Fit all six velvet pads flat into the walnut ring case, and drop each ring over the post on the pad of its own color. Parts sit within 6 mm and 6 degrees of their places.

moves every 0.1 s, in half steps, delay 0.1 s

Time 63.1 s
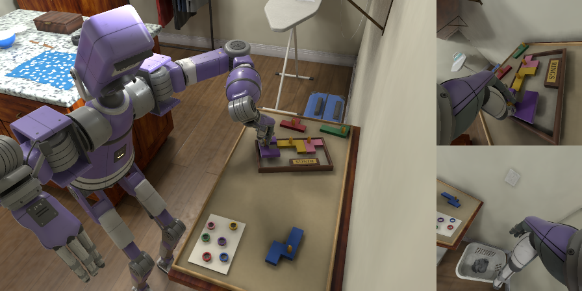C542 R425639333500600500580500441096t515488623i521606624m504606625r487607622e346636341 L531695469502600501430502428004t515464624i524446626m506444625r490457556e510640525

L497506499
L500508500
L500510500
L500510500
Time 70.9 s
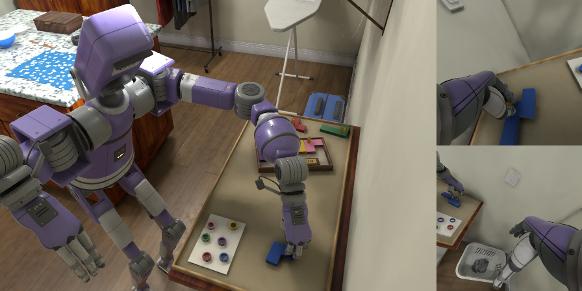C542 R425639333500600500580500441096t515488623i521606624m504606625r487607622e346635341 L538703369500600500487500599005t515464624i524445626m506443625r490459559e517647464

L500484500r500499498
L500468500
L500446504500498500500
L502430513500492500500
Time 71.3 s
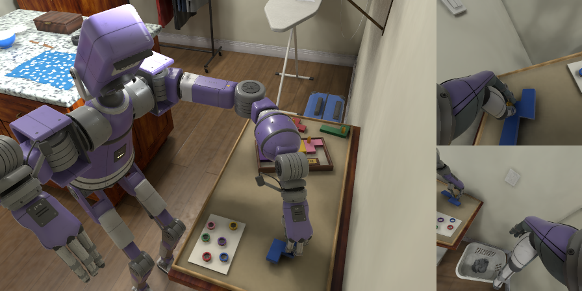C542 R425639333500600500580500441096t515488623i521606624m504606625r487607622e346635341 L538696369500600500486500599005t515464624i524445626m506443625r490458558e517644465

L509432542500474500500
L514448575500456500500t500493498r500499500e515452577
L516472592500448500500t500492497i499504498r500499499e511458590
L517488599500444500500t501491497i499505498m500504499
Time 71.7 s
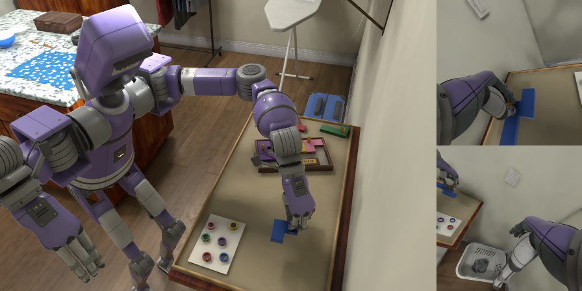C542 R425639333500600500580500441096t515488623i521606624m504606625r487607622e346635341 L541685383501600500459501591005t514464624i524445625m506443625r490458557e520634480

L518498596501442502500r500499499
L518502596501442502500
L518502598501442502500m500504498
L518500600501442502500
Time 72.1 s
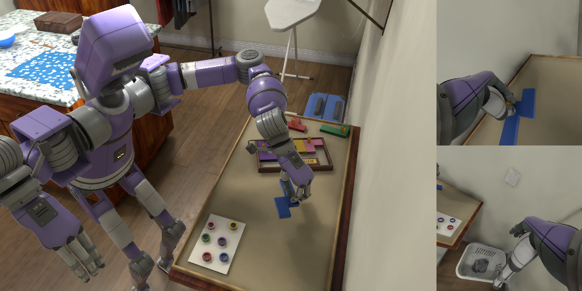C542 R425639333500600500580500441096t515488623i521606624m504606625r487607622e346635341 L545685405500600499425501566004t515464624i524446625m506443625r490457556e519633497

L517500599501442502500e489496556
L518500596501442502500e488494548
L518500596503442501500e488498544
L518500598503442501500e486500545
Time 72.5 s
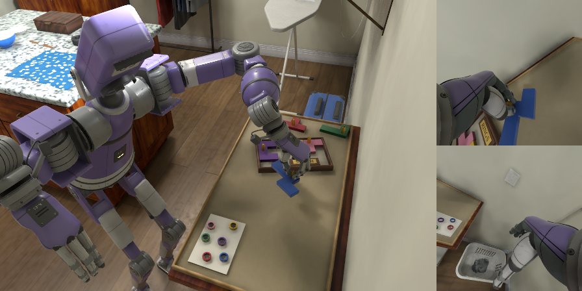C542 R425639333500600500580500441096t515488623i521606624m504606625r487607622e346635341 L548684426500600499404500527004t515464624i524446625m506443625r490457556e516633509

L518502598501442502500e485504543
L518500598501442502500e485502543
L518502598503442501500
L517502599503442501500
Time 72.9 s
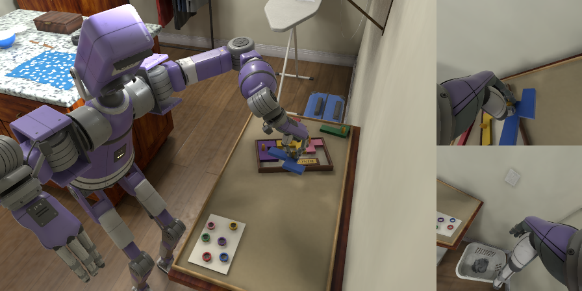C542 R425639333500600500580500441096t515488623i521606624m504606625r487607622e346635341 L553685451500600499402500478004t515464624i524446625m506443625r490457556e513634519

L517504599501442502500
L517512594501444502500
L513532574503456501500
L509548547503472501500
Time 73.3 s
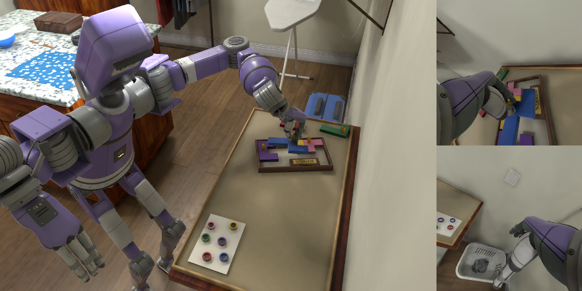C542 R425639334500600500580500441096t515488623i521606624m504606625r487607622e346635341 L556688467500600499415500447004t515464624i524446625m506443625r490457556e509636526

L506542522500486500500
L502530508
L500516500
hold
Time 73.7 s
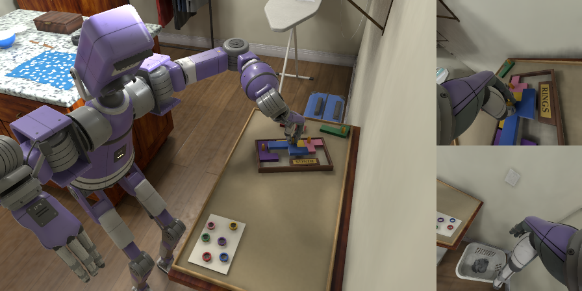C542 R425639333500600500580500441096t515488623i521606624m504606625r487607622e346635341 L556695470500600499419500442004t515464624i524446625m506443625r490457556e509639526

hold
hold
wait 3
L500502500502500499500
L500504500504500498500
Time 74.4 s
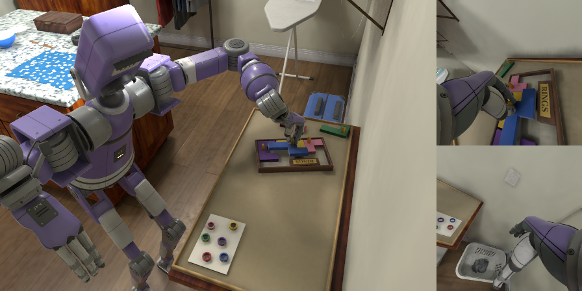C542 R425639333500600500580500441096t515488623i521606624m504606625r487607622e346635341 L556695470500600500419500442004t515464624i524446625m506443625r490457556e509639526

L498506501504500498500
L498508501
L500508500
L500510500
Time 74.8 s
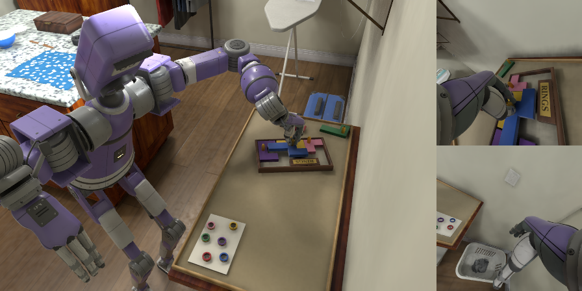C542 R425639333500600500580500441096t515488623i521606624m504606625r487607622e346635341 L556697470501600502419502442004t515464624i524446625m506443625r490457556e510639525

L500510500
L500510500e501498497
L500510500e501498497
L500512500e500500500
